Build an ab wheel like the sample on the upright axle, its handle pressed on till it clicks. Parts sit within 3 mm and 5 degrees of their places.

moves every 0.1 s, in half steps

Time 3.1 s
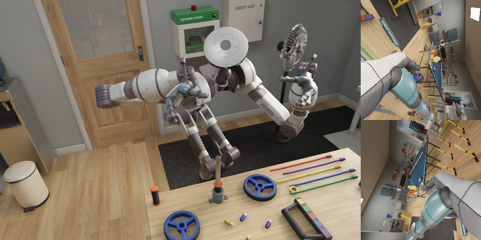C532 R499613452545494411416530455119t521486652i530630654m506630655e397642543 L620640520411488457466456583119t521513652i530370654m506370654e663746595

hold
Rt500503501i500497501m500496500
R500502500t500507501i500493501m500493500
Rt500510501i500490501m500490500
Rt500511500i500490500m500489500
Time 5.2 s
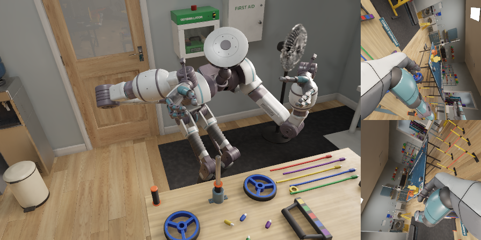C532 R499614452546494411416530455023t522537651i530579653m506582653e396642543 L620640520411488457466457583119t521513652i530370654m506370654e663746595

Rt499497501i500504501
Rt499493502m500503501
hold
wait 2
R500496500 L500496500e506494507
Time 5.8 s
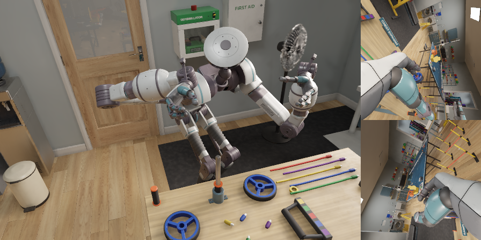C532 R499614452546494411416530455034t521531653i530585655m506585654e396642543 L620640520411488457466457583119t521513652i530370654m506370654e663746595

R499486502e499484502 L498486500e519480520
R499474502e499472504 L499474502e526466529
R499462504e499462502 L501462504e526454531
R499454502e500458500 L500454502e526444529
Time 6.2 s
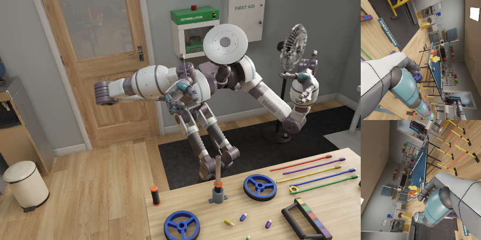C532 R499608452546494411416530455034t521531653i530585655m506585654e396637543 L619634520411488457466457583119t521513652i530370654m506370654e668739600

R500446500e502454500 L500446500e527438524
R500450498e502456500 L500450500e521442519
R500456500e500460500 L500456500e515450517
R500460502498500499500e500462500 L500460500e511454518
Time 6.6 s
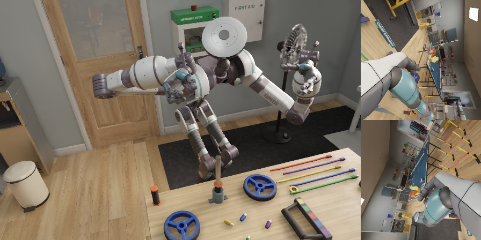C532 R498597452545494411416531455034t521531653i530585655m506585654e396627543 L619623520410488457466457583119t521513652i530370654m506370654e673726604

R500458500e500460500 L500458502498500499500e511452518
R502462500e500462500 L500462502e508456517
R502464500e500464500 L500464500500500500500e506458515
R500462500e500462500 L500462500e506456515
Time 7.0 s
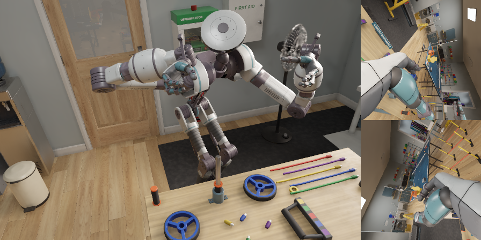C532 R499588452545493411416531455034t521531653i530585655m506585654e396618543 L619614520410488457466458584119t521513652i530370654m506370654e675716607

R498456500e500458500 L500458500e508450515
R500458500e500456500 L500458500e508450517
R500458500e500456502 L502458500e508450517
R500460500e499458502 L502460500e508452517
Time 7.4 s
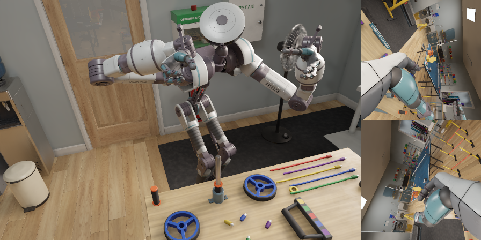C532 R498579452545493411416531455034t521531653i530585655m506585654e396609543 L619605520410488457466457584119t521513652i530370654m506370654e676705611

R502462500e499458502 L500462500e507452519
R502462500e500454502 L500462500e507450521
R501466498e498458500 L501468498e506454525
R501478498502500501500e498466499 L501480498e503464530
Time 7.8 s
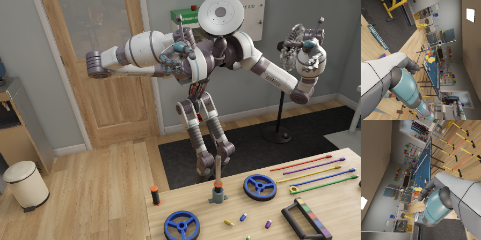C532 R499570452545493411416531455034t521531653i530585655m506585654e396599544 L619597520410488457466457584119t521513652i530370654m506370654e678695615

R503494497e500482498 L501494498502500501500e506478525
Re500496498 Le508492515
R501502498 L501502498
hold
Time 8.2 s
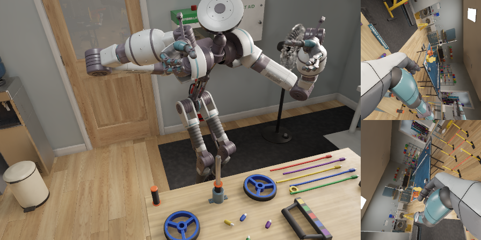C532 R499570451545494411416531455034t521531653i530585655m506585654e396597543 L620597520410488457466456583119t521514652i530370654m506370654e679692619

hold
hold
B499499500
B495495500
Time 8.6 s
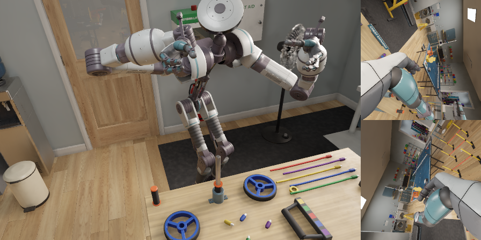C532 R499570452545494411416531455034t521531653i530585655m506585654e396597543 L620596520410488457466456583119t521514652i530370654m506370654e679692619

B490489500
B485483500
B480479500
B476475500
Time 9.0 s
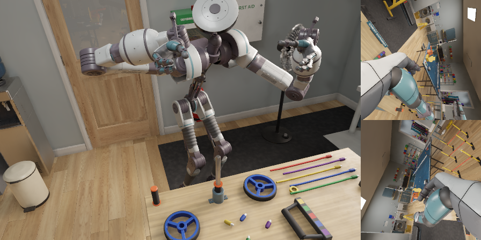C532 R490570453545494411416530455034t521531653i530585655m506585654e388596545 L611597521410488457466456583119t521513652i530370654m506370654e670692620

B473471500
B471468500
B469466499
B467465499
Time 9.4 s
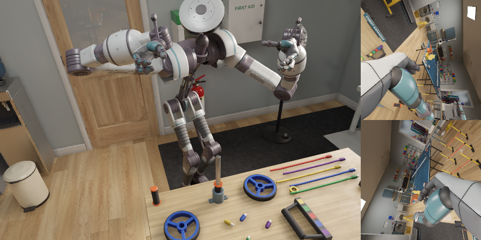C532 R472570456545494411416530455034t521531653i530585655m506585654e369597548 L592597524410488457466456583119t521514652i530370654m506370654e652692623

R496500501 B467464500
B467464500
B468465500
B470467500
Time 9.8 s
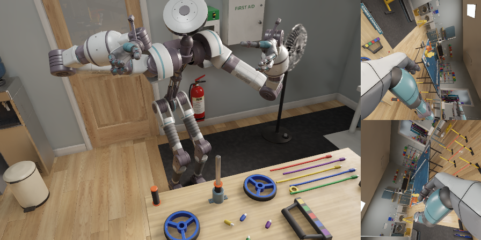C532 R450570460545494411416531455034t521531653i530585655m506585654e348597551 L570596527410488457466456583119t521514652i530370654m506370654e630692626

B472470500
B475474500
B479478500
B483482499
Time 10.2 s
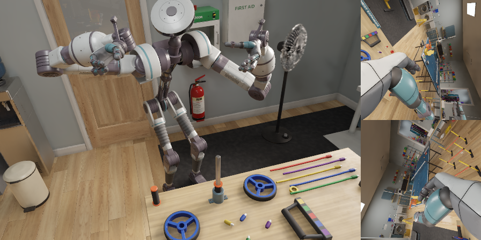C532 R433570462545494411416531455034t521531653i530585655m506585654e332597554 L554596530410488457466456583119t521514652i530370654m506370654e614692629

B488486499
B493492500
hold
hold
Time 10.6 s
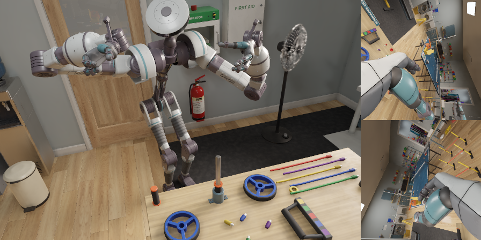C532 R427570463545494411416531455034t521531653i530585655m506585654e326597555 L548596531410488457466456583119t521514652i530370654m506370654e609692629

hold
hold
hold
hold
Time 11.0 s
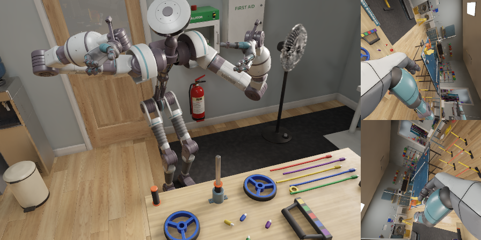C532 R429570463545494411416531455034t521531653i530585655m506585654e326597555 L550596531410488457466456583119t521514652i530370654m506370654e609692629

R500502500
R506506499501498498500
R513512495505494497500e499508496
R516522490509492494500e501506496
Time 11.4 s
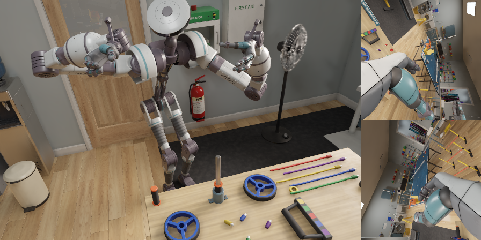C532 R430571463547495412417533454034t521531653i530585655m506585654e326598554 L550596531410488457466456583119t521514652i530370654m506370654e609692629

R521530486510488489500e500510494
R530538486513484486500e501518489
R536544487517482484500e501522487
R546554487521478478500e501528485
